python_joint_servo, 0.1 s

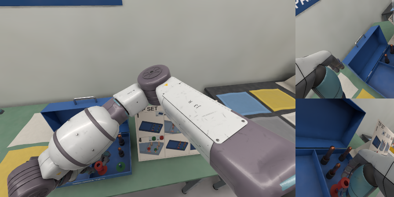R joints 106 -9 -110 111 -107 115 -7, 414 182 76, 2 -5 -100, 63 -78 5, 27, tips 21 34 153, 30 82 155, 6 81 154. L joints 80 110 -52 125 108 -52 -10, 487 496 357, 1 1 -100, -90 44 -1, 119, tips 22 14 152, 30 -130 154, 6 -130 154. Torso joints 479. Base. Head -10 42. Camera 199 -15 648, 73 -13 -67, -17 -98 0
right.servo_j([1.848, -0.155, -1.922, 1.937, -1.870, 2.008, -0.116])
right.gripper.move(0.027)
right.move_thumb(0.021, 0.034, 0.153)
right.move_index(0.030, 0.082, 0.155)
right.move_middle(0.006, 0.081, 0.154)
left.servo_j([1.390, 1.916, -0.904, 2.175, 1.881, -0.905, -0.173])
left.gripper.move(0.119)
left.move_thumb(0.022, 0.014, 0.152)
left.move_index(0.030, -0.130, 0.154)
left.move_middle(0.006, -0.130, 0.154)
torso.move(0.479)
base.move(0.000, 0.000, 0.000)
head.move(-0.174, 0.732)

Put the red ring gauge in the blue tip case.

right.servo_j([1.845, -0.154, -1.927, 1.937, -1.874, 2.005, -0.115])
right.gripper.move(0.011)
right.move_thumb(0.023, 0.049, 0.149)
right.move_index(0.029, 0.071, 0.152)
right.move_middle(0.007, 0.077, 0.152)
